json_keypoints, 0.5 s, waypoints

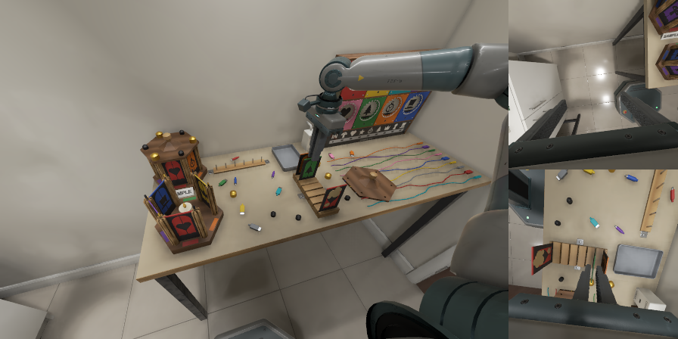R 557 -360 141, 0 -1 -100, 100 -1 0, 13. L 458 536 296, 0 0 -100, 0 -100 0, 128. Base. Head -16 42. Camera 134 -22 526, 71 -20 -67, -27 -96 0
{"right": {"points": [557.1, -359.7, 260.5, 540.7, -360.4, 140.5, 573.6, -360.6, 140.5]}, "left": {"points": [458.0, 535.8, 415.7, 457.9, 461.7, 295.7, 457.7, 609.7, 295.6]}, "base": [0.0, 0.0, 0.000], "head": [-0.279, 0.733]}

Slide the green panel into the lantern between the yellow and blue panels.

{"right": {"points": [557.2, -360.1, 238.1, 540.2, -360.3, 118.2, 573.1, -360.8, 118.0]}, "left": {"points": [458.0, 536.0, 415.5, 457.8, 462.0, 295.5, 457.6, 610.0, 295.5]}, "base": [0.0, -0.6, 0.000]}
